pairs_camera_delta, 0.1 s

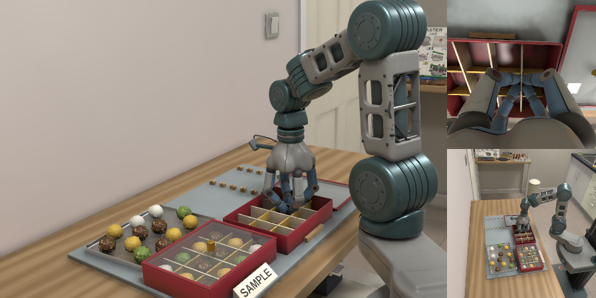R 156 131 1142, 5 95 30, 98 -10 15, 14, tips 0 -17 156, 15 0 155, 0 16 156, -15 0 155. Base. Camera 520, -5 -95 -30

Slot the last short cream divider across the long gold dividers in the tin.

position x=+0 y=-5 z=-1 rotation rx=+0.0 ry=-0.1 rz=+0.0 grip=+9 thumb thumb_x=+0 thumb_y=-4 thumb_z=+1 index index_x=+10 index_y=+0 index_z=+2 middle middle_x=+0 middle_y=+5 middle_z=+1 ring ring_x=-10 ring_y=+0 ring_z=+2 | base forward=+0 left=+0 turn_left=+0.0
